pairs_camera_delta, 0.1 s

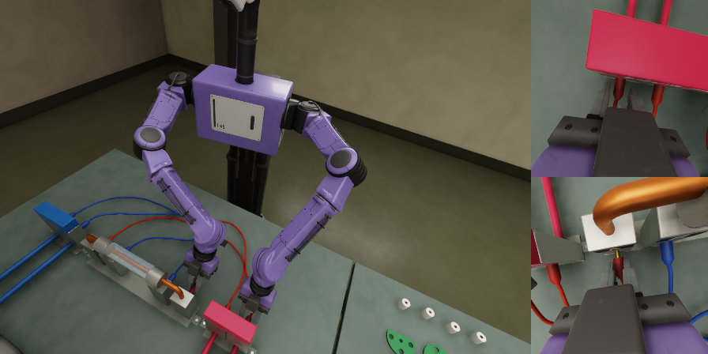R -224 346 766, -29 90 33, -90 -38 23, 16. L -51 421 716, -30 90 32, -90 -38 23, 34. Base. Camera 876, 12 -71 -70

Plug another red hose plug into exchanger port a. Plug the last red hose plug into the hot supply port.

R: position x=-8 y=+10 z=-12 rotation rx=-0.2 ry=+0.1 rz=+0.1 grip=-16 | L: position x=+8 y=-21 z=-8 rotation rx=+0.1 ry=+0.0 rz=+0.0 | base forward=+0 left=+0 turn_left=+0.0
